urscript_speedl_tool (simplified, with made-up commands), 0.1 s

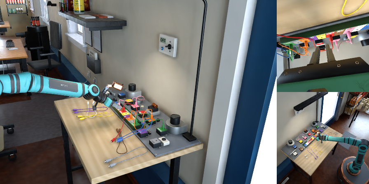R -117 702 1456, 71 60 37, -46 0 89, 21. Camera 802, 1 38 93, 100 -2 0

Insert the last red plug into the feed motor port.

speedl(in_tool([0.031, -0.084, -0.047, -0.22, 0.57, -0.19]), a=5)
rq_move(206)
